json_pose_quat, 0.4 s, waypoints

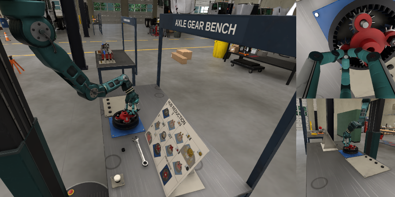R 459 230 91, 1 1 -100, -68 74 0, 12, tips 0 -13 150, 12 7 152, -14 8 152. Base. Camera 298 -666 708, 25 84 -49, 96 -28 2
{"arm": {"position": [0.459, 0.230, 0.091], "rotation": [0.008, -0.363, 0.932, 0.005], "gripper": 0.012, "thumb": [0.000, -0.013, 0.150], "index": [0.012, 0.007, 0.152], "middle": [-0.014, 0.008, 0.152]}, "base": [0.000, 0.000, 0.000]}

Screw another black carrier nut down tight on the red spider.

{"arm": {"position": [0.459, 0.232, 0.089], "rotation": [0.016, 0.098, 0.995, 0.014], "gripper": 0.032, "thumb": [0.000, 0.015, 0.131], "index": [-0.025, -0.015, 0.116], "middle": [0.025, -0.014, 0.116]}}
